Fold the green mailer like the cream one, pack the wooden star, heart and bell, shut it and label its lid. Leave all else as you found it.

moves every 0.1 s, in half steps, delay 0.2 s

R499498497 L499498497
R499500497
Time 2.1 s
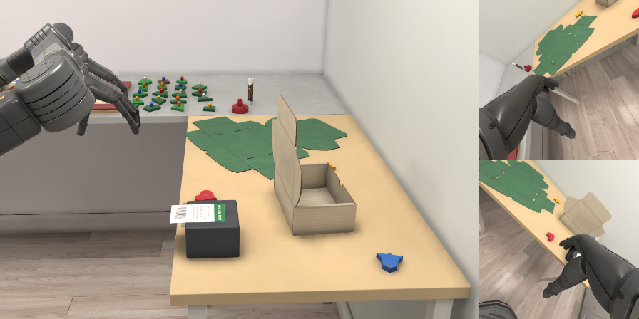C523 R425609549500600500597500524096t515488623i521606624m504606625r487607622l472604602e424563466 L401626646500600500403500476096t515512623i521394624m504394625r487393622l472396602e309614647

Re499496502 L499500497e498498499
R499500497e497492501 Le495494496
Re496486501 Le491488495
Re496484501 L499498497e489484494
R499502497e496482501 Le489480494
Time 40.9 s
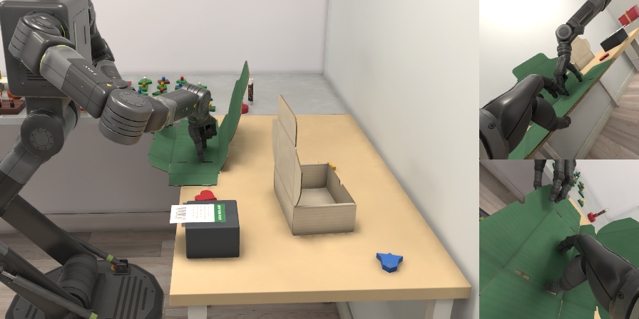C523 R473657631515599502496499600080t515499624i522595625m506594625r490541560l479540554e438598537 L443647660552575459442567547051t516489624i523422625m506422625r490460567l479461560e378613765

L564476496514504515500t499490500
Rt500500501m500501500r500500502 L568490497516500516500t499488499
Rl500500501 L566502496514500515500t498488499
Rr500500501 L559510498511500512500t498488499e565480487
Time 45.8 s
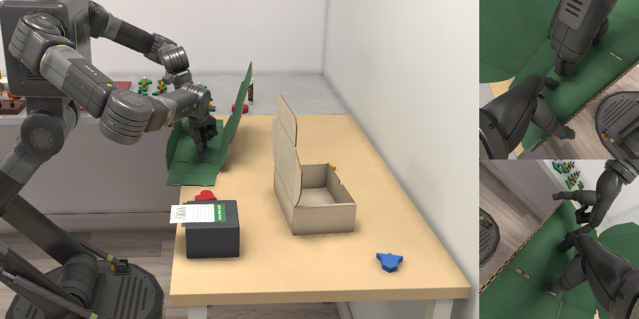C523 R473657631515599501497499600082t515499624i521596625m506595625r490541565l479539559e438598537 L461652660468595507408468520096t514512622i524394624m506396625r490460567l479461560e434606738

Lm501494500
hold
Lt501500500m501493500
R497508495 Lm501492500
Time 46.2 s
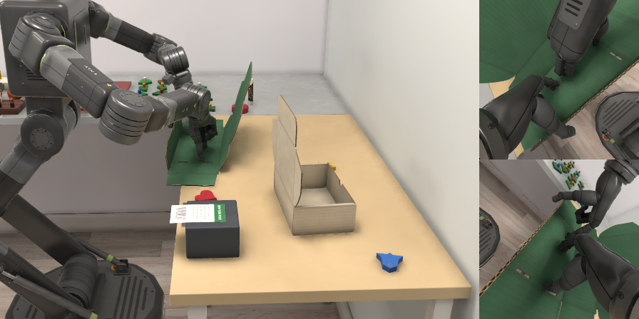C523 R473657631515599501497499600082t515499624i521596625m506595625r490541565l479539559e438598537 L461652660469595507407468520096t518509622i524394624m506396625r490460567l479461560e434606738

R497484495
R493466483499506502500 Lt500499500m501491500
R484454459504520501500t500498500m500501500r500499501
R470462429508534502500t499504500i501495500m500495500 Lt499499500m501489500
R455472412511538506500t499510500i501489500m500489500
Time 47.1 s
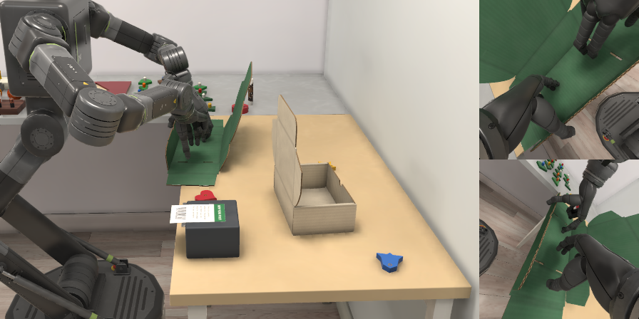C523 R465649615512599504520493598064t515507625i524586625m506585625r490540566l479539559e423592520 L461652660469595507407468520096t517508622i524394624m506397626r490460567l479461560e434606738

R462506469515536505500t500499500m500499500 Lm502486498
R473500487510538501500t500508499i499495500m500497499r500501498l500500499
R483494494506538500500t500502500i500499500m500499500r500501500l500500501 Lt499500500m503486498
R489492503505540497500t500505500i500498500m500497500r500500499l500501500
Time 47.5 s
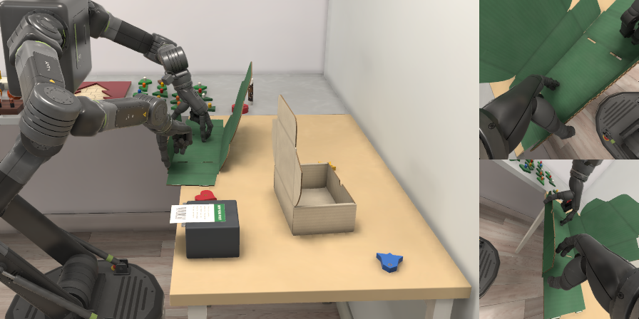C523 R453650604508598515545483588055t515511625i524580625m506581625r490540566l479539559e403586509 L461652660469595507407469520096t517508622i524394624m506396626r490460567l479461560e434606738

R494494506505542497500t500498500i500502500m500501500r500500501l500500501 Lm503485497
R496498513505542497500
R501510523503540497500e503552516 Lm503484497
R506530540502536494500
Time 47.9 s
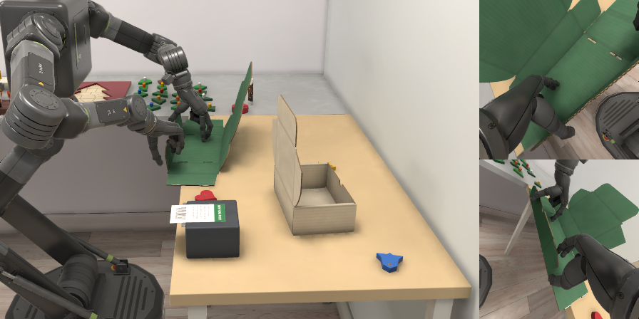C523 R451649604514598516565479573050t515515624i523579625m506579625r490540566l479539559e398590509 L461652660469595507407469519096t516509622i524394624m506395626r490460567l479461560e434606738

R517536539501528496500t500502500i500499500
R530524518501512498500t500508500i500496500m500497500r500500499l500500499 Lm503484497
R545506498500494500500t500505500m500496500r500499500l501500500
R554498496500476500500t500503500i500496500m500496500r500499500 Lm502483497
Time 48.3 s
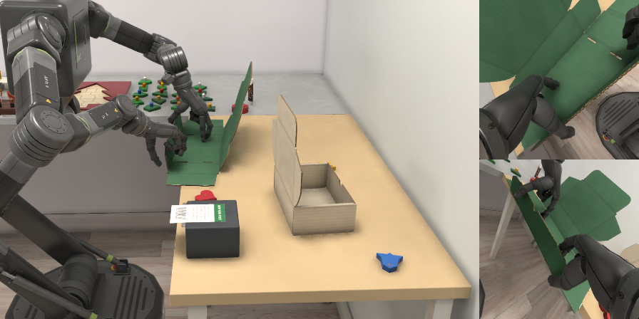C523 R451653610519597514578476558052t515513624i523580625m506580625r490540566l479539560e400601514 L460652660469595507407469519096t516509622i524394624m506395625r490460567l479461560e434606738

R554496509500466500500t500499500i500495500m500496500r500500501
R553494523500462500500m500496500r500501500 Lm502484497
R547494538502462501500i500495500m500496500 Lt499501501
R537496550503460505500t500501500m500496500 Lm502487497
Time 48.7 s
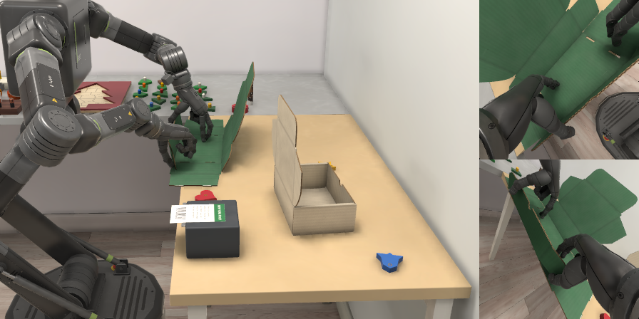C523 R460654610518597516571476566043t515517625i523574625m506576625r490540566l479539560e405599514 L461652659470595507407469519096t516509622i524394624m506392625r490460567l479461560e434606738

R523498552506464506500t500501500i500496500m500496500
R513498544506470508500m500496500 Lt499497501
R505500537506476508500t501508499i500497499m500499499r500500499l500500499 Lm502488497
R500502534504478508500t502519497i499493498m500495498r500500497l500500498 Lt500495501
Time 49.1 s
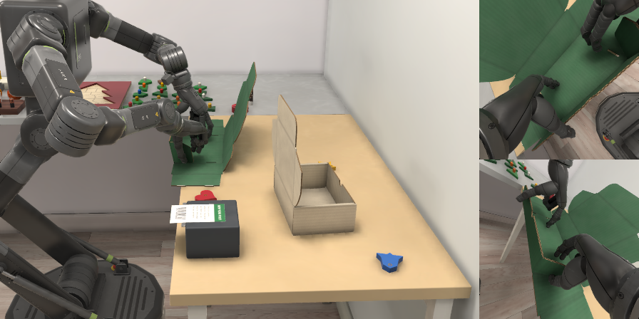C523 R466653618511597521553476581039t514515625i523569625m506570625r490540566l479539560e417595519 L461652659470595507407469520096t516511623i524394624m506392625r490460567l479461560e434606738

R497502535504478508500t503529493i499489497m500490497l500500497 Lm502489498
R491502533504478508500t503527492i499489497m500490497r500500497 Lt500497500
R488500532503478509500t502518494m500490497r500500497l501500497 Lt499499500m502490499
R486502531503480509500t499484505i501511503m500507503r500500502l500500502
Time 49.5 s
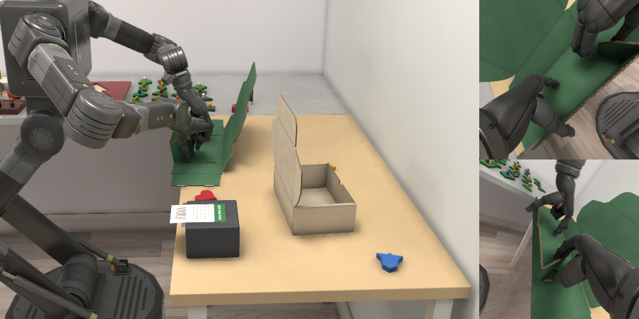C523 R466653626502597525540476589009t516537621i522559623m506562622r490540563l479539557e427593524 L460652659469595507407469520096t516508623i524394624m506391624r490460567l479461560e434606738

R479502533503478509500t499478507i502513503r500500502 Lt500498501m502491499
R466506535503474511500t499476506i501510502
R471504524502480507500t501485502i500502500r500500502l500500502e516504516
R505500497500502500500i500499500l500500501 Lm502491499
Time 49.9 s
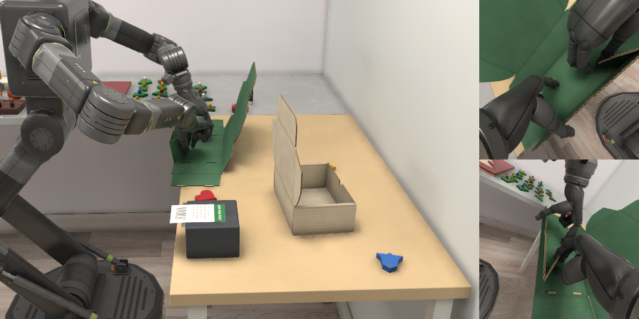C523 R463653631494596527530476592020t514530623i523566625m506564624r491540564l479539558e430593527 L461652659469595507407469520096t515510623i524394624m506392625r490460567l479461560e434606738

R534496473498520493500t501497500 Lt499498500
R534496465497526491500t501500500 Lm502492499
R526496466497524491500t501503500
R518498470496524492500t501505500 Lt499498500
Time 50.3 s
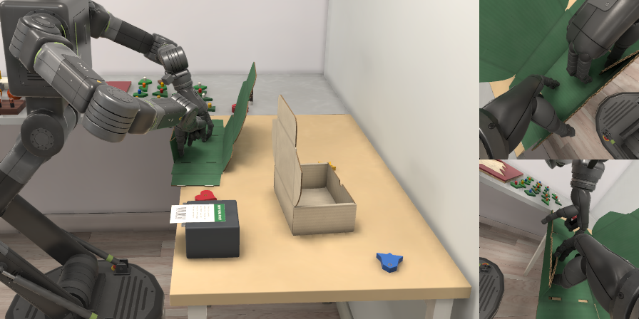C523 R463653631493596527530476592035t515517625i524568625m506567625r491540566l479539560e430592526 L461652660469595507407469520096t516509623i524394624m507392625r490460567l479461560e434606738

R515498465496526492500t501506500 Lm502492499
R508500456495530490500t501506500
R506500456495528490500t500505499 Lm501493500
R503498472
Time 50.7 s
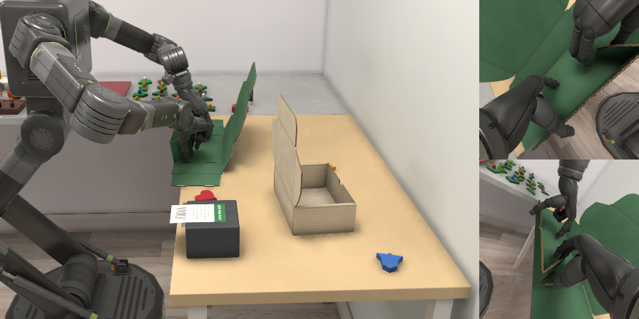C523 R466653625502597525541476588031t515521625i524568625m506567625r491540566l479539560e426591523 L461652659469595507407469520096t515508623i524394624m507392625r490460567l479461560e434606738

R503498490499506497500 Lt500499501
hold
hold
hold
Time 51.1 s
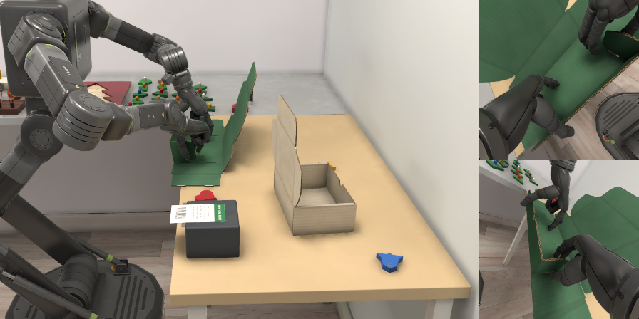C523 R466653619509597523551476583026t515526624i524568625m506567625r491540566l479539560e420593519 L461652659470595507407469520096t515509623i524394624m506392625r490460567l479461560e434606738

Lm502494499
R503500503
hold
R503500503 Lt500498500
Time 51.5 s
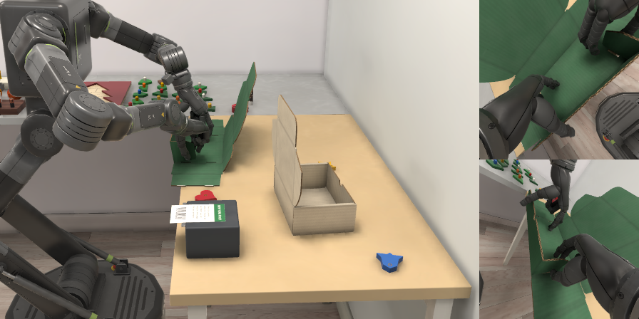C523 R466653619509597523551476583026t515526624i524568625m506567625r491540566l479539560e420593519 L461652659470595507407469520096t515510623i524394624m506392625r490460567l479461560e434606738

Lm502495500
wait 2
Lm501495501
hold
R506496496499504502500
R514486482500516506500t500506499i499497500m500498500l500500499 Lm501495500
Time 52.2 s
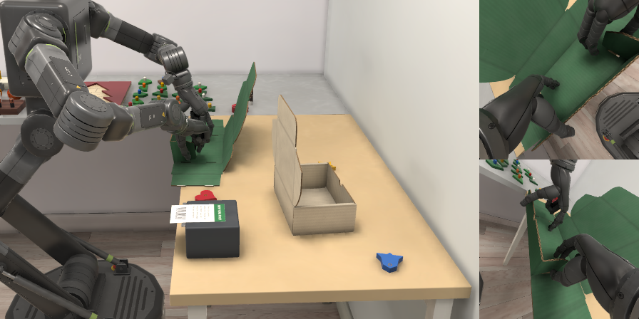C523 R467653619509597523551476583026t515526624i524568625m506567625r491540566l479539560e420593519 L461652659470595507407469520096t516509623i524394624m506393625r490460567l479461560e434606738

R523476467503528511500t501513497i499494499m500495499r500500497l500500498
R533474464503536516500t502521494i499490497m500491497l501500497
R539476464503538518500t500497501i501500500m500501500r500500501l500500501
R543480463503540518500t499490503m500503502l500500502
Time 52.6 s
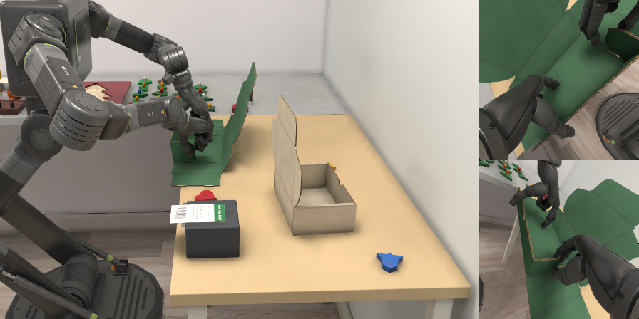C523 R469650615507597523561478576013t516535623i523563625m506563624r491540564l479539558e418593518 L461652659470595507407469520096t516509623i524394624m506393625r490460567l479461560e434606738

R549482453503540518500
R556488438503540518500
R561492421503540516500e490474486
R567498408503542516500 Lm502496500
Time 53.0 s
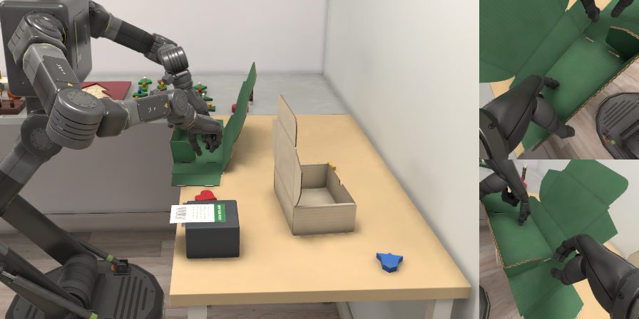C523 R479646606501597524583486555020t515529624i524564625m506565626r491540566l479539560e416590516 L461652659470595507407469520096t516509623i524394624m506393625r490460567l479461560e434606738

R564506411504540514500
R558514430503540516500
R543520463503540516500
R527524507503540518500
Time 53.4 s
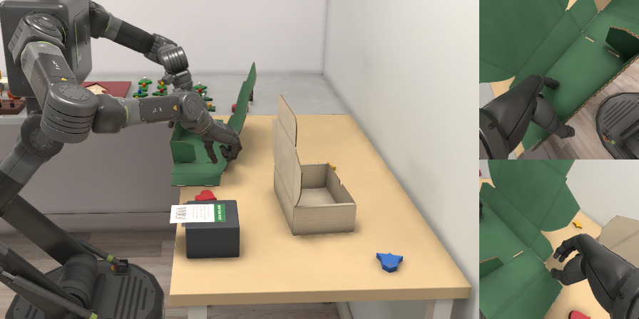C523 R489647591498597526594493533021t515529624i524564625m506565626r491540566l479539560e415587514 L461652659470595507407469520096t516509623i524394624m506393625r490460567l479461560e434606738

R513530546501538517500
R502532585500534515500
R489528593501526511500
R472514569
